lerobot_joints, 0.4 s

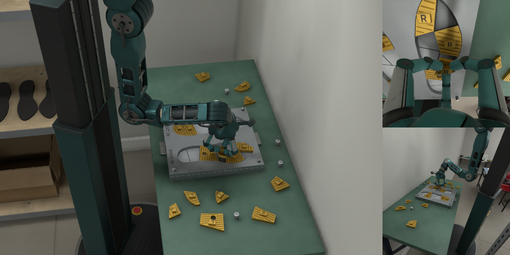R joints -3 -8 115 40 -98 106, 336 84 64, 1 -1 -100, -6 -100 0, 16, tips 0 -16 136, 14 8 136, -14 8 136. Torso joints 811. Base. Camera 629 -1075 1339, -24 67 -70, 94 33 0
{"j1.pos": -3.3, "j2.pos": -7.7, "j3.pos": 114.5, "j4.pos": 39.8, "j5.pos": -98.0, "j6.pos": 105.6, "grip.pos": 11, "thumb_x.pos": 0.0, "thumb_y.pos": -16.3, "thumb_z.pos": 136.0, "index_x.pos": 14.4, "index_y.pos": 8.3, "index_z.pos": 136.3, "middle_x.pos": -13.5, "middle_y.pos": 7.8, "middle_z.pos": 136.0, "t1.pos": 811.3, "forward.pos": 0.0, "left.pos": 0.0, "turn_left.pos": 0.0}

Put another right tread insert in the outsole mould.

{"j1.pos": -3.4, "j2.pos": -7.7, "j3.pos": 113.3, "j4.pos": 40.0, "j5.pos": -97.6, "j6.pos": 105.3, "grip.pos": 1, "thumb_x.pos": 0.0, "thumb_y.pos": 2.0, "thumb_z.pos": 122.2, "index_x.pos": -10.6, "index_y.pos": -5.2, "index_z.pos": 111.7, "middle_x.pos": 10.4, "middle_y.pos": -6.2, "middle_z.pos": 112.7, "t1.pos": 811.3, "forward.pos": 0.2, "left.pos": 0.0, "turn_left.pos": 0.0}
